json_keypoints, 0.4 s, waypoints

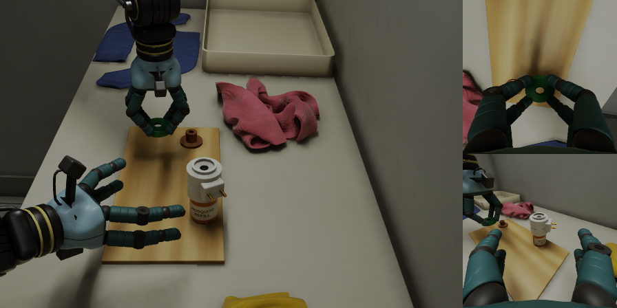R 460 -60 111, 71 67 -21, 69 -73 0, 112, tips 19 -66 131, 19 66 131, -19 66 131, -19 -66 131. L 452 182 80, 0 0 -100, -98 -20 0, 19, tips 20 16 129, 19 -19 130, -19 -19 130, -19 19 130. Camera 561 -605 587, 3 81 -59, 100 0 4
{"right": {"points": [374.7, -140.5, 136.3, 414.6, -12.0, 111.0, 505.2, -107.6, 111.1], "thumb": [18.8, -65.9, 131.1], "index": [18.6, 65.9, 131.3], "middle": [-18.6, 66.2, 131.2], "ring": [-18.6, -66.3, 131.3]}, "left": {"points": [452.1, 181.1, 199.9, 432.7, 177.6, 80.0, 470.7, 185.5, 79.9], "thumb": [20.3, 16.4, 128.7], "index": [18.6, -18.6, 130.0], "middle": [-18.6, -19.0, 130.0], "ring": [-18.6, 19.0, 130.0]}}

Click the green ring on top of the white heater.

{"right": {"points": [374.7, -140.9, 136.3, 414.5, -12.4, 111.1, 505.1, -107.9, 111.1], "thumb": [18.8, -65.4, 131.6], "index": [18.6, 66.3, 131.1], "middle": [-18.6, 66.3, 131.1], "ring": [-18.6, -66.8, 130.9]}, "left": {"points": [517.9, 71.1, 259.5, 506.2, 69.0, 139.5, 529.8, 73.9, 139.5], "thumb": [18.2, -10.4, 114.9], "index": [18.6, 23.1, 101.0], "middle": [-18.6, 22.9, 100.9], "ring": [-18.6, -23.1, 102.0]}}
